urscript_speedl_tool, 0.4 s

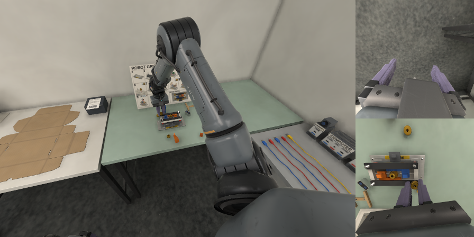R -105 555 631, 0 100 0, -91 0 -41, 20. L -321 671 1, 0 100 0, 10 0 99, 94. Base. Head -84 44. Camera 1446, 0 69 72, 100 0 0

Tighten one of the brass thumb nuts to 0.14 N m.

speedl(in_tool([0.000, 0.000, 0.000, 0.00, -0.01, 1.95]), a=5) # right
rq_move(255) # right
speedl(in_tool([0.000, 0.000, 0.000, 0.00, 0.00, 0.00]), a=5) # left
rq_move(0) # left
set_base([0.000, 0.000, 0.000])
set_head([0.00, 0.00])
